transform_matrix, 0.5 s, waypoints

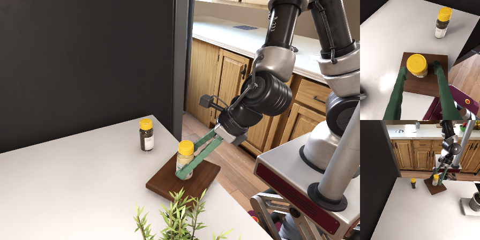R 187 439 73, 41 40 -82, 71 -71 0, 75. Camera -172 694 467, 72 -46 -52, -52 -85 4
matrix: 0.578 0.706 0.409 0.187 0.579 -0.708 0.404 0.439 0.574 0.003 -0.819 0.073; gripper: 0.075

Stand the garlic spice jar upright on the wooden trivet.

matrix: 0.577 0.707 0.409 0.157 0.579 -0.707 0.405 0.409 0.576 0.003 -0.818 0.140
